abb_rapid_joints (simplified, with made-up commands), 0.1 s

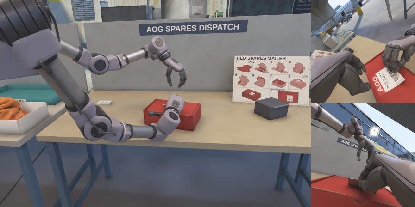R joints 18 -11 50 -74 46 77, 600 34 109, 40 75 -52, 59 22 77, 0, tips 15 40 123, 21 50 124, 5 54 126, -12 57 121, -29 50 109. L joints 49 1 52 -151 80 127, 672 92 189, -1 2 -100, -60 80 2, 31, tips 15 -24 125, 22 -69 125, 5 -70 125, -13 -70 122, -33 -71 109. Torso joints 505. Base. Camera 26 -810 520, 47 80 -37, 86 -52 -4
T_ROB_R: MoveAbsJ [18.0,-10.6,49.8,-73.9,45.9,77.1], v10, fine, tool0;
T_ROB_R: g_MoveTo 0.0;
T_ROB_R: Set_thumb [15.3,40.1,123.2];
T_ROB_R: Set_index [20.7,50.2,123.9];
T_ROB_R: Set_middle [5.0,54.3,126.1];
T_ROB_R: Set_ring [-11.7,56.8,120.6];
T_ROB_R: Set_little [-28.7,50.0,109.3];
T_ROB_L: MoveAbsJ [49.2,1.3,52.2,-150.6,79.6,126.5], v10, fine, tool0;
T_ROB_L: g_MoveTo 31.3;
T_ROB_L: Set_thumb [15.3,-23.5,124.6];
T_ROB_L: Set_index [22.5,-69.4,125.0];
T_ROB_L: Set_middle [5.0,-70.2,125.2];
T_ROB_L: Set_ring [-12.8,-70.1,121.8];
T_ROB_L: Set_little [-33.1,-71.1,109.1];
Set_torso [504.5];
Set_base [0.0,0.0,0.0];

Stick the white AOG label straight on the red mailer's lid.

T_ROB_R: MoveAbsJ [18.1,-10.5,49.1,-73.4,46.1,76.3], v40, fine, tool0;
T_ROB_R: Set_thumb [17.7,47.3,120.9];
T_ROB_R: Set_index [19.7,42.7,120.5];
T_ROB_R: Set_middle [5.0,52.4,124.8];
T_ROB_R: Set_ring [-11.7,56.2,121.0];
T_ROB_R: Set_little [-28.9,49.9,109.4];
T_ROB_L: MoveAbsJ [48.7,1.2,52.2,-150.6,79.1,126.3], v40, fine, tool0;
T_ROB_L: g_MoveTo 30.9;
T_ROB_L: Set_thumb [15.4,-23.5,124.6];
T_ROB_L: Set_index [22.5,-69.7,124.8];
T_ROB_L: Set_middle [5.0,-69.8,125.3];
T_ROB_L: Set_ring [-13.3,-70.6,121.9];
T_ROB_L: Set_little [-33.3,-71.4,109.1];
